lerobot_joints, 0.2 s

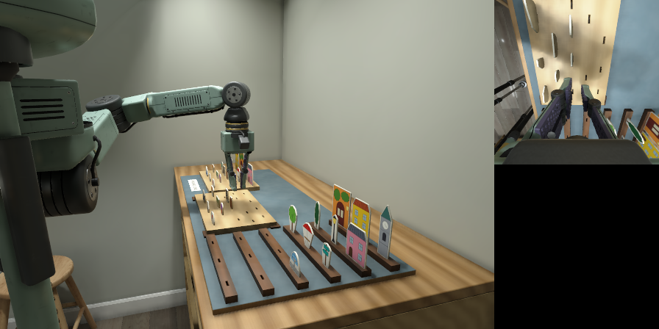R joints -44 105 77 111 72 97 65, 656 -104 120, 0 1 -100, 71 -70 0, 16. Torso joints 618. Base. Camera -54 -545 369, 84 49 -23, 50 -87 -1
{"j1.pos": -44.0, "j2.pos": 104.6, "j3.pos": 77.2, "j4.pos": 110.7, "j5.pos": 71.9, "j6.pos": 96.7, "j7.pos": 65.2, "grip.pos": 13, "t1.pos": 618.2, "forward.pos": 0.0, "left.pos": 0.0, "turn_left.pos": 0.0}

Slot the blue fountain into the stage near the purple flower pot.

{"j1.pos": -39.5, "j2.pos": 105.8, "j3.pos": 77.0, "j4.pos": 114.7, "j5.pos": 70.1, "j6.pos": 95.0, "j7.pos": 56.7, "grip.pos": 13, "t1.pos": 618.2, "forward.pos": 0.0, "left.pos": 0.0, "turn_left.pos": 0.0}
